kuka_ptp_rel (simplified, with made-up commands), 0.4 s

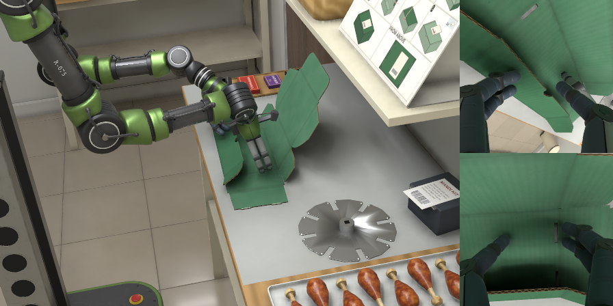R joints -12 10 81 36 -72 91, 574 -69 21, 26 -4 -96, -1 -100 3, 72, tips 0 -46 146, 12 42 147, -12 43 146. L joints -10 -7 100 47 -44 126, 519 53 60, 30 -29 -91, 65 -64 42, 51, tips 0 36 145, 12 -29 144, -12 -35 146. Torso joints 748. Base. Camera 288 -1529 996, 12 84 -54, 98 -18 -7

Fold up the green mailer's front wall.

R: PTP_REL {A1 0.00, A2 -0.11, A3 0.21, A4 -0.01, A5 -0.05, A6 0.04}
R: GRIP(49.2)
R: SET_thumb({thumb_x 0.0, thumb_y 6.6, thumb_z -1.1})
R: SET_index({index_x 0.0, index_y -1.4, index_z -0.2})
R: SET_middle({middle_x 0.0, middle_y -3.1, middle_z -0.7})
L: PTP_REL {A1 -0.12, A2 -1.20, A3 2.66, A4 -1.24, A5 -0.86, A6 1.68}
L: GRIP(53.6)
L: SET_index({index_x 0.0, index_y -5.4, index_z 1.4})
